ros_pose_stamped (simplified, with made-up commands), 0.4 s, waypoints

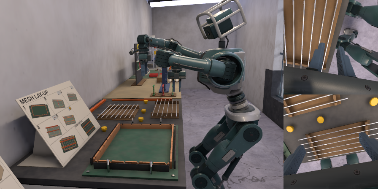R 495 -24 248, 0 0 -100, 0 -100 0, 110. L 292 -49 131, 0 0 -100, -100 0 0, 25. Base. Camera 272 1407 436, 17 -96 -22, -99 -16 -5
right_pose: {position: {x: 0.4947, y: -0.0243, z: 0.2477}, orientation: {x: -1.000, y: 0.000, z: 0.000, w: 0.000}}
right_gripper: {position: 0.1100}
left_pose: {position: {x: 0.2920, y: -0.0486, z: 0.1308}, orientation: {x: -0.706, y: 0.708, z: -0.001, w: 0.002}}
left_gripper: {position: 0.0254}
base: {forward: 0.0000, left: 0.0000, turn_left: 0.000}

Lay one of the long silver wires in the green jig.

right_pose: {position: {x: 0.4945, y: -0.0241, z: 0.2474}, orientation: {x: -1.000, y: 0.000, z: 0.000, w: 0.000}}
left_pose: {position: {x: 0.2944, y: -0.0456, z: 0.0214}, orientation: {x: -0.705, y: 0.709, z: -0.001, w: 0.001}}
left_gripper: {position: 0.0178}
base: {forward: 0.0001, left: 0.0000, turn_left: 0.000}
